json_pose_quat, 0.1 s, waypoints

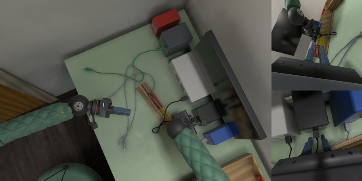R 769 -406 856, 36 -30 -88, -65 -76 0, 29. L 680 -133 910, 30 -95 -11, -23 4 -97, 18. Base. Camera 597 -188 2133, 15 5 -99, 43 -90 2
{"right": {"position": [0.769, -0.406, 0.856], "rotation": [0.083, 0.911, -0.334, 0.227], "gripper": 0.029}, "left": {"position": [0.680, -0.133, 0.910], "rotation": [0.032, -0.188, 0.721, -0.666], "gripper": 0.018}, "base": [0.000, 0.000, 0.000]}

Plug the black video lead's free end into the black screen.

{"right": {"position": [0.760, -0.395, 0.890], "rotation": [0.084, 0.911, -0.334, 0.227]}, "left": {"position": [0.666, -0.136, 0.913], "rotation": [0.011, -0.253, 0.677, -0.691]}}
